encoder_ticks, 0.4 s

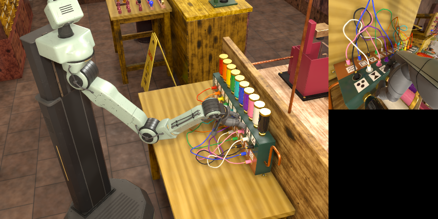R joints -20 42 87 40 -100 -141, 700 372 229, 68 54 -49, -73 48 -49, 19, tips 22 31 128, 22 85 131, 8 52 90, -14 48 80. Torso joints 568. Base. Camera 1251 -812 1331, -52 60 -61, 79 62 -6
1818,2530,3042,2505,910,446,19,22,31,128,22,85,131,8,52,90,-14,48,80,568,0,0,2048

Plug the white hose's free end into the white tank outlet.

1877,2489,3188,2557,803,489,21,22,29,128,23,84,130,8,53,90,-14,48,79,568,0,0,2047
